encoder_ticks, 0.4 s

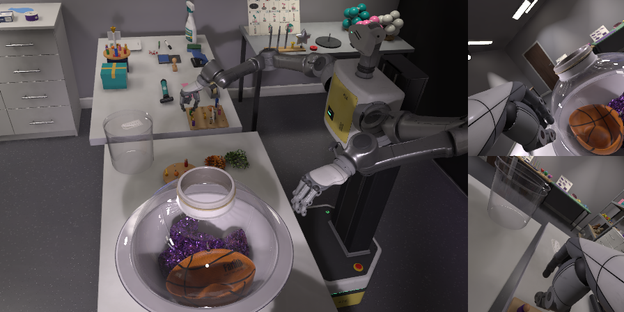R joints 32 69 -35 106 46 -61 48, 675 -441 115, 4 1 -100, 100 -8 4, 16, tips 15 28 134, 17 73 136, 7 47 80, -11 43 71. L joints 52 132 -64 134 38 -33 89, 505 551 397, 40 15 -91, -85 -31 -42, 8, tips 17 -38 134, 25 -62 136, 7 -63 135, -12 -64 131. Torso joints 661. Base. Camera 908 1290 1204, -21 -76 -62, -97 23 5
2410,2829,1646,3250,2574,1349,2589,16,15,28,134,17,73,136,7,47,80,-11,43,71,2642,3547,1318,3577,2484,1667,3063,8,17,-38,134,25,-62,136,7,-63,135,-12,-64,131,661,0,0,2048

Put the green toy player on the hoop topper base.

2350,2889,1678,3197,2581,1388,2620,15,15,28,134,16,73,136,7,47,79,-11,43,71,2642,3546,1319,3577,2484,1666,3063,8,16,-38,134,25,-63,136,7,-63,135,-12,-64,131,661,0,0,2048
